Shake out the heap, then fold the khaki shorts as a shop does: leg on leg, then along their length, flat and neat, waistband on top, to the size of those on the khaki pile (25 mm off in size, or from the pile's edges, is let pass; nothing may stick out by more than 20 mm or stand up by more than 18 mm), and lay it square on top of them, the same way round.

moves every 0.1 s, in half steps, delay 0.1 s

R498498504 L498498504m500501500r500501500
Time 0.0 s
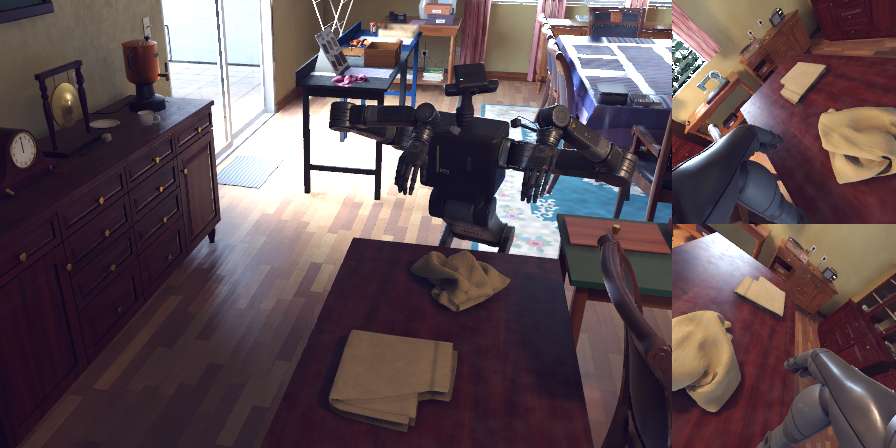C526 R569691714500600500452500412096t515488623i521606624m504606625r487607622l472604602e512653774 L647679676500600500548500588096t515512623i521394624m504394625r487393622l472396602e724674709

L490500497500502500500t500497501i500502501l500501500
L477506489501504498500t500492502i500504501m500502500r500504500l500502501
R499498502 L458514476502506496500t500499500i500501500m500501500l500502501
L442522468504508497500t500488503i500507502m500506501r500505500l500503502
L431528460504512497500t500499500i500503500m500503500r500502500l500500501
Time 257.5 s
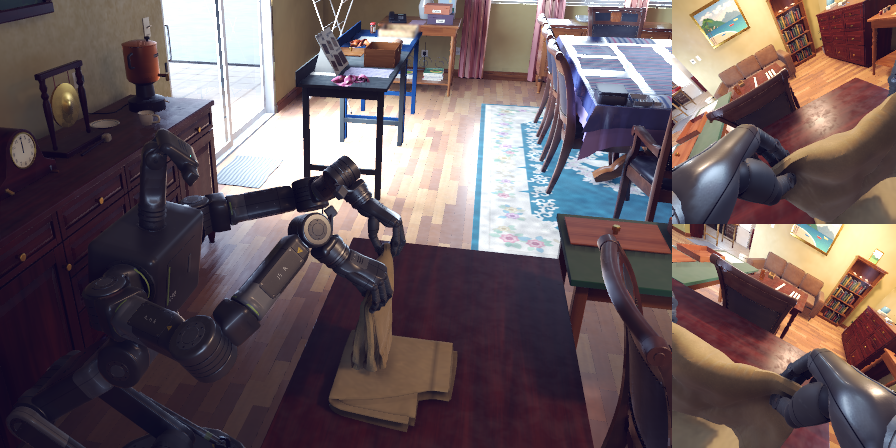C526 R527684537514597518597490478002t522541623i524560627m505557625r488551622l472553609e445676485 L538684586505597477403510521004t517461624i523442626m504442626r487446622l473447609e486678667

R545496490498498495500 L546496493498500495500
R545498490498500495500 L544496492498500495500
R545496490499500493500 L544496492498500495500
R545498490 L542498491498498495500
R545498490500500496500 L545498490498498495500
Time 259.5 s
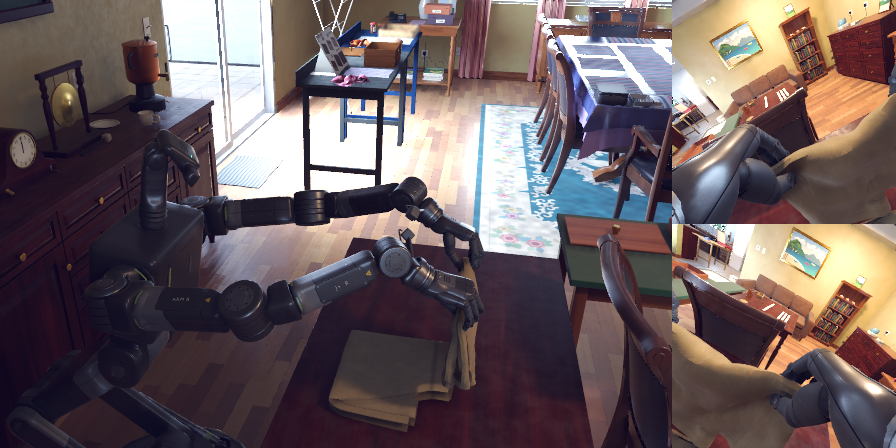C526 R573688527530594515594473480002t522542623i524560627m505557625r488550622l472553609e461674513 L584688576521594474406527521004t517461624i523441626m504442626r487445622l473447609e488675636

R500500500
hold
hold
L497498501
hold
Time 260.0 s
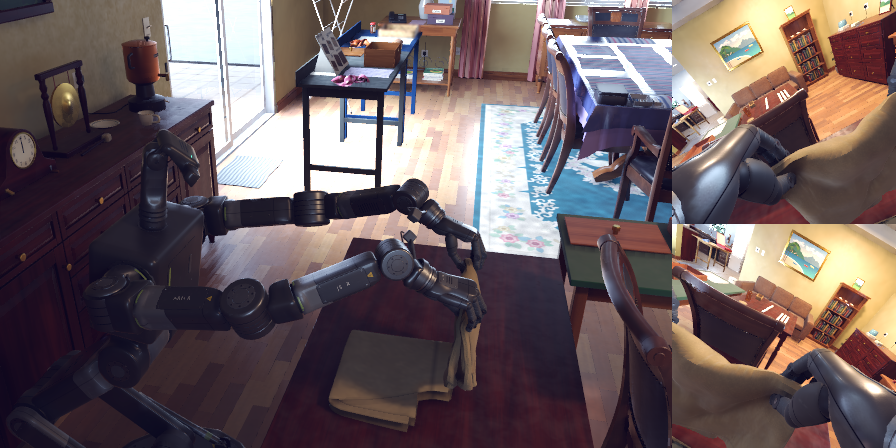C526 R573688527531594515594472480002t522542623i524560627m505557625r488550622l472553609e461674514 L584689576522594474406527521004t517461624i523441626m504442626r487445622l473447609e488675635

hold
hold
hold
L495496502
R493496501 L492496503
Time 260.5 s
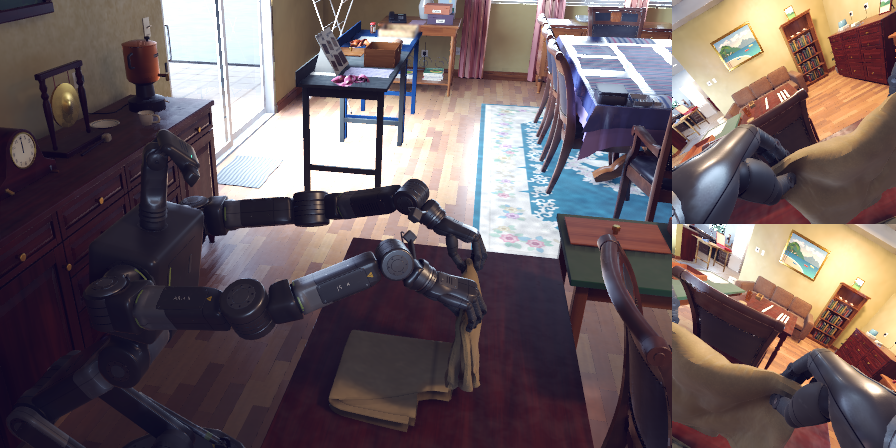C526 R574688527531594515594472480002t522542623i524560627m505557625r488550622l472553609e461674514 L584688576522594474406527521004t517461624i523441626m504442626r487445622l473447609e488675635

L490496502
hold
hold
hold
hold
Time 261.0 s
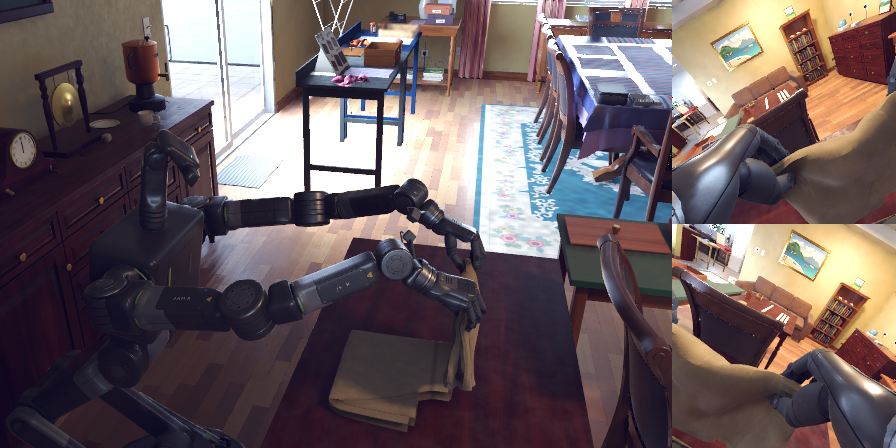C526 R573688527531594515594472480002t522542623i525560627m505557625r488550622l472553609e461674513 L584688576522594474406527521004t517461624i523441626m504442626r487445622l473447609e488675636

hold
R493496501
hold
hold
R496498500
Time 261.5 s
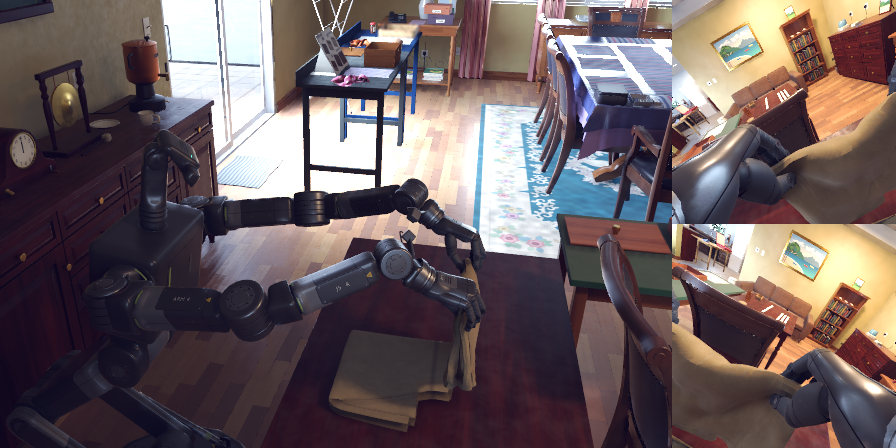C526 R573688527531594515594472480002t522542623i525560627m505557625r488550622l472553609e461674513 L584688576522594474406527521004t517461624i523441626m504442626r487445622l473447609e488675636

hold
hold
hold
hold
hold
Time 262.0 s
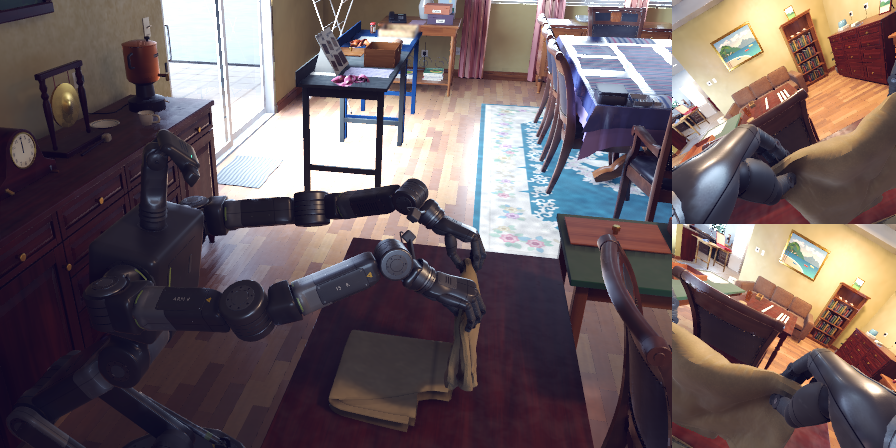C526 R573688527531594515594472480002t522542623i525560627m505557625r488550622l472553609e461674513 L584688576522594474406527521004t517461624i523441626m504442626r487445622l473447609e488675636

hold
hold
hold
R493502501 L494502504499498497500
R490508502499500497500 L492508503
R488516503 L490516506499500497500
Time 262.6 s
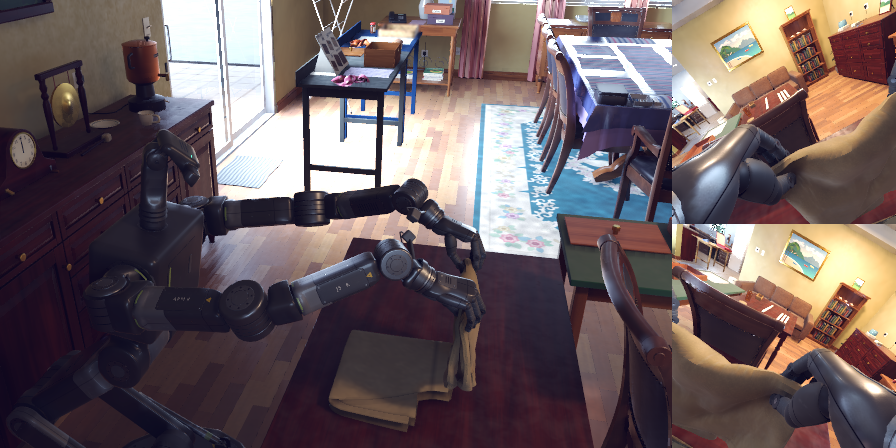C526 R573689527531594515594472480002t522542623i525560627m505557625r488550622l472553609e460675511 L583689577523594474406528520004t517461624i523441626m504442626r487445622l473447609e488677638

R487520505500500496500 L488520503498500495500e506518529
R483522503500500496500 L484524506498500495500e505524536
R480524504498500495500 L482522505498500495500
R480522506499500493500 L480522506498500495500
R480522506499500493500 L480522506499500493500
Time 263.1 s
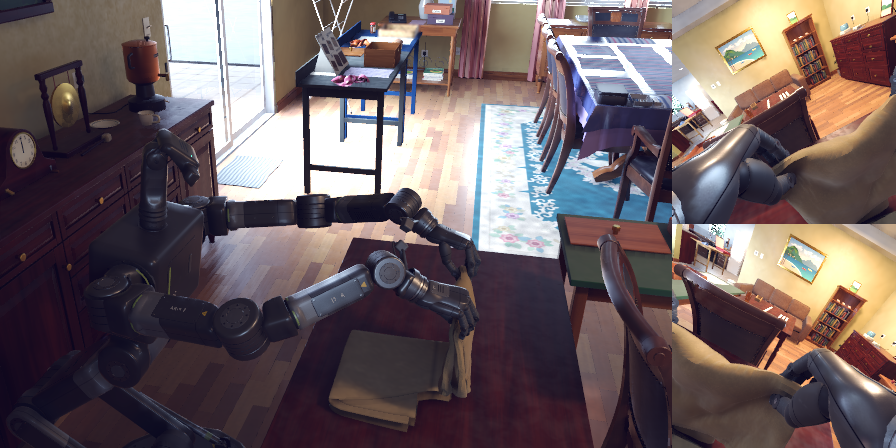C526 R570695528535593513593468480002t522542623i525560627m505557625r488550622l472553609e457682502 L581695578526593473407532520004t517461624i523441626m504442626r487445622l473447609e489683647

R478520505499500493500 L479522507497500492500
R475520506499500493500 L477520507497500492500
R475520506499500493500 L475518506497500492500
R473518505499500493500e484518473 L473518505499500493500
R473518505499500493500e484516474 L472518507498500495500
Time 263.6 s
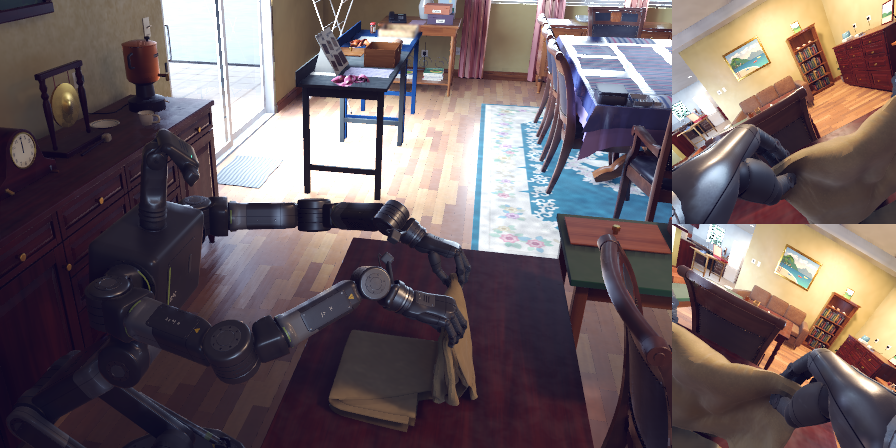C526 R565701529541591512590462480002t522542623i525560627m505557625r488550622l472553609e453688494 L576701579533590472410539519004t517461624i523441626m504441626r487445622l473447609e489690656

R472518507497498492500m500491496 L471520506498500495500
R472518507497498492500 L471516506497500492500
R472518507499500493500 L472518507499500493500
R472518507499500493500t498529485 L472518507499502493500
R472518507499500493500l500499500 L472518507499500493500
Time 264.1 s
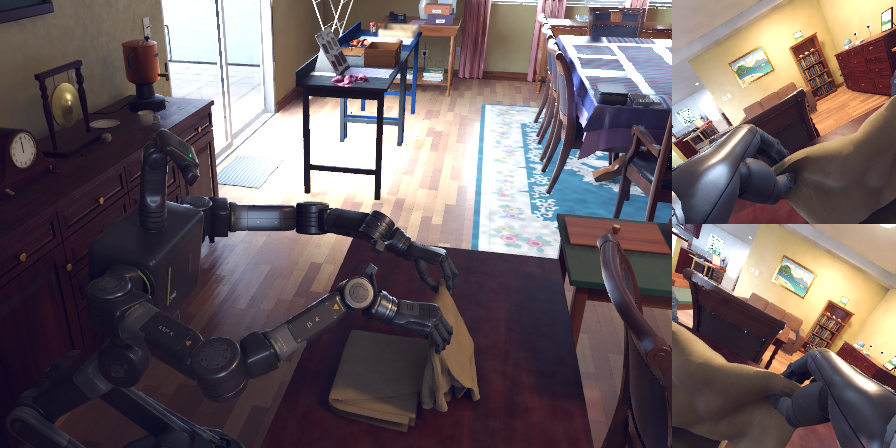C526 R558706530547588511588456481002t522542623i525560627m504557625r488550622l472553609e448694488 L570706580538588471412544518004t517460624i523441626m504441626r487445622l473447609e487696664

R473518505499500493500 L473518505497500492500
R473518505499500493500 L473518505497500492500e491518522
R473518505497500492500 L473518505497500492500
R474518508497500492500 L474518508497500492500
R474518508497500492500i495477490 L474520508499500493500
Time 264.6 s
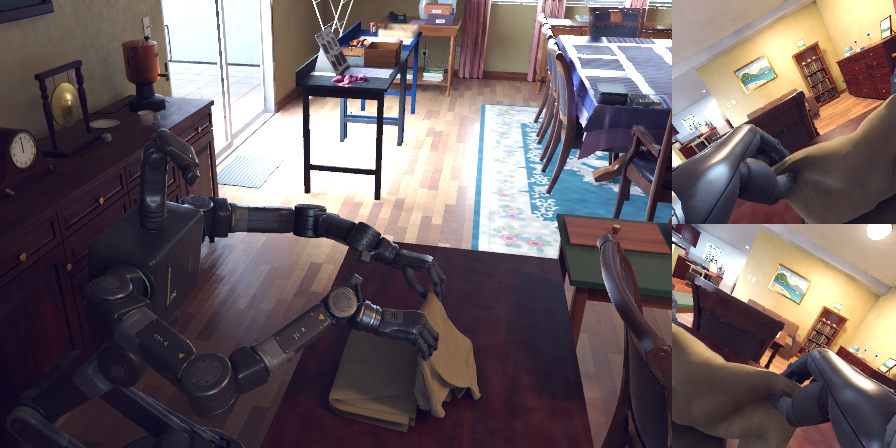C526 R552711532552585510584450481002t522542623i525561627m504557625r488550622l472552609e444700484 L563711581544584469416551518004t517460624i523441626m504441626r487445622l473447609e484702670

R475518506497500492500 L474518508499500493500
R475518506499500493500i497476490 L476516504497500492500
R476516504499500493500t499528485 L478516505497500492500r500504499
R480512504499500493500 L480512504499500493500
R486508502 L485506504
